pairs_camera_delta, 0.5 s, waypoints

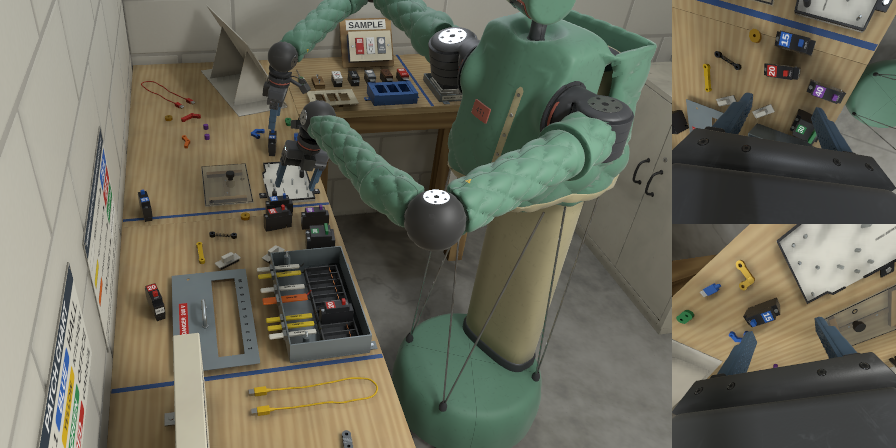R -193 -330 2071, -17 78 61, -10 60 -79, 82. L -108 -107 1753, -31 74 60, 92 9 37, 83. Base. Camera 1137, 5 -80 -60

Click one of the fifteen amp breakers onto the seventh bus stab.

R: position x=-15 y=-1 z=+66 rotation rx=-0.5 ry=-0.8 rz=-9.7 | L: position x=-49 y=-10 z=+88 rotation rx=-2.1 ry=+9.1 rz=-11.0 | base forward=+0 left=+0 turn_left=+0.0
